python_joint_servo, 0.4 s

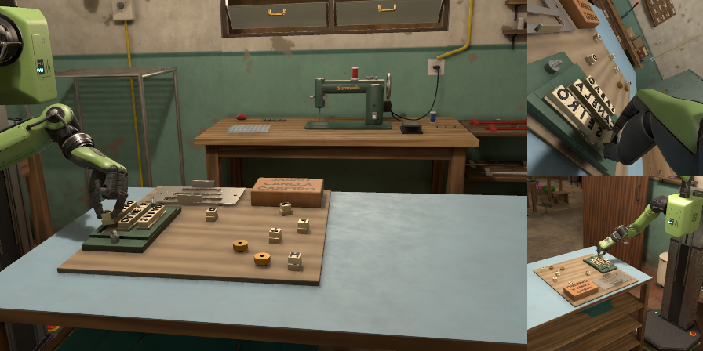R joints -11 41 133 -83 23, 416 -368 65, 7 -44 -89, 98 -13 14, 9, tips 15 28 125, 16 61 125, 6 44 71, -10 40 62. Torso joints 684. Base. Camera 820 -1309 407, -9 96 -27, 100 8 -3
arm.servo_j([-0.201, 0.720, 2.315, -1.455, 0.405])
arm.gripper.move(0.009)
arm.move_thumb(0.015, 0.028, 0.125)
arm.move_index(0.016, 0.061, 0.125)
arm.move_middle(0.006, 0.044, 0.071)
arm.move_ring(-0.010, 0.040, 0.062)
torso.move(0.684)
base.move(0.000, 0.000, 0.000)

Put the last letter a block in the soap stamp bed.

arm.servo_j([-0.229, 0.719, 2.301, -1.412, 0.432])
arm.gripper.move(0.005)
arm.move_thumb(0.016, 0.031, 0.124)
arm.move_index(0.016, 0.058, 0.125)
